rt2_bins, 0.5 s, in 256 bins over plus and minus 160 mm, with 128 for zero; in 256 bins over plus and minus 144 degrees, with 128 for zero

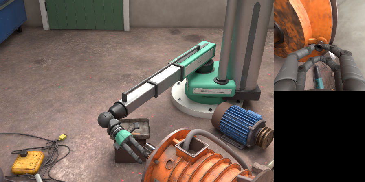R 391 914 273, -70 66 -28, 18 54 82, 17, tips 19 -16 146, 18 17 145, -18 6 143, -18 -4 143. Camera 349 1907 1184, 6 -86 -51, -100 -6 -1

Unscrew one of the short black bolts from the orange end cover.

0 125 130 142 170 94 127 250 128 128 128 128 128 128 128 128 128 128 128 128
